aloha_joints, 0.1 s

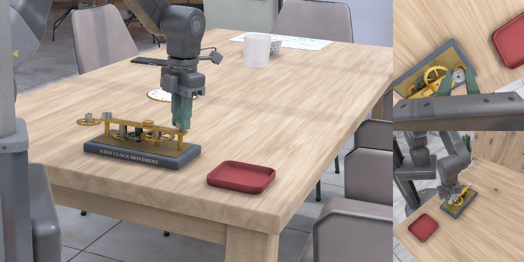R joints 56 43 89 0 48 -165, 276 -441 855, 0 0 -100, -94 -33 0, 25. Torso joints 426. Base. Camera -1093 -39 1301, 90 -29 -31, -29 -95 4
[0.981, 0.749, 1.558, -0.001, 0.839, -2.888, 0.22, 0.426, 0.000, 0.000, 0.000]

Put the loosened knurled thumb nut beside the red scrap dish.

[1.007, 0.748, 1.501, 0.000, 0.895, -2.575, 0.17, 0.426, 0.000, 0.000, 0.000]
